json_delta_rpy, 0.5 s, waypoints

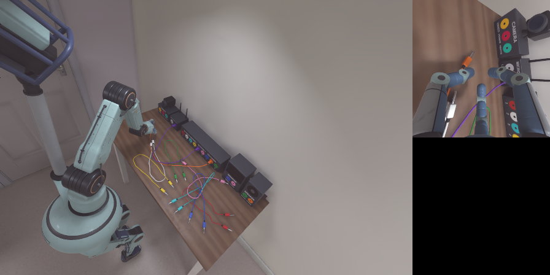R 478 313 886, 64 44 -63, 74 -55 37, 29, tips 0 -22 147, 19 11 147, -19 12 146. Base. Camera -31 -554 1889, 56 41 -72, 72 -67 18

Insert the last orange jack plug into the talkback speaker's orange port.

{"arm": {"position": {"x": -4.5, "y": 17.7, "z": -42.4}, "rotation": {"roll": -0.3, "pitch": 1.0, "yaw": 6.0}, "thumb": {"thumb_x": 0.0, "thumb_y": -0.1, "thumb_z": -0.6}, "index": {"index_x": -0.3, "index_y": -0.3, "index_z": -0.1}, "middle": {"middle_x": -0.3, "middle_y": 0.1, "middle_z": 0.1}}}
